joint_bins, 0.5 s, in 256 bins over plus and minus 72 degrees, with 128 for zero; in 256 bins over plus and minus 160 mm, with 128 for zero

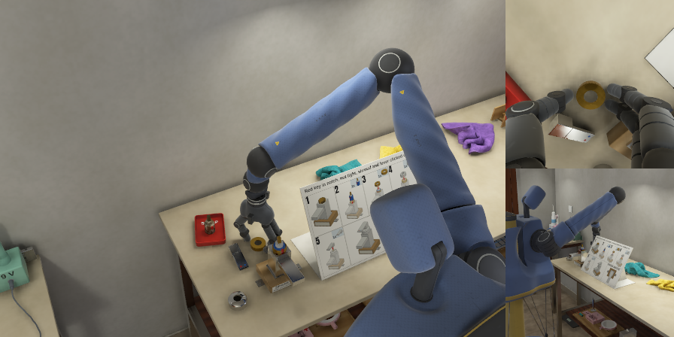R joints 125 18 -128 114 -54 20 -26, 678 -31 23, 0 0 -100, -88 -47 0, 56, tips 0 -40 176, 15 39 178, -15 39 178. Torso joints 524. Camera -303 623 1316, 64 -42 -64, -56 -83 -2

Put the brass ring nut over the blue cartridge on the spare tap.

128 128 128 128 128 128 128 45 128 137 127 128 121 127 128 120 127 128
